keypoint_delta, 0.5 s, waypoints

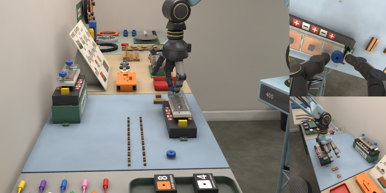R 111 435 1299, 0 100 0, -36 0 93, 32, tips 0 -29 176, 30 124 157, 0 26 179, -30 122 159. Camera 558, 0 35 94, 100 0 0

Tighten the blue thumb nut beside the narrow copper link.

R500500500534501528466500472t500500500i500500500m500500500r500503497
